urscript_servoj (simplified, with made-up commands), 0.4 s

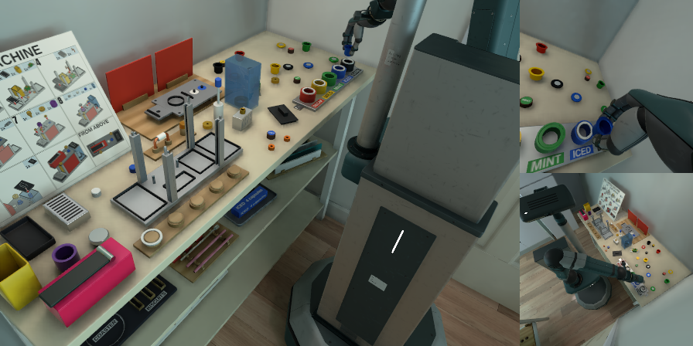R joints -57 8 118 15 8, 319 442 955, -6 7 -100, 63 78 2, 24, tips 15 28 124, 24 67 125, 6 67 125. Torso joints 525. Base. Camera -830 -72 1471, 60 44 -66, 63 -77 7
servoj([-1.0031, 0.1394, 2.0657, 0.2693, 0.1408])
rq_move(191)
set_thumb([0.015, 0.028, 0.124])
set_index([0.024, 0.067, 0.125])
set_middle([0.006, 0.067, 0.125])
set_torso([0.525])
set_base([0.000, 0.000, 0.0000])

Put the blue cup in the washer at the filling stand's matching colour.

servoj([-1.0167, 0.2010, 2.0534, 0.2204, 0.1444])
rq_move(231)
set_thumb([0.016, 0.037, 0.121])
set_index([0.023, 0.062, 0.124])
set_middle([0.006, 0.063, 0.123])
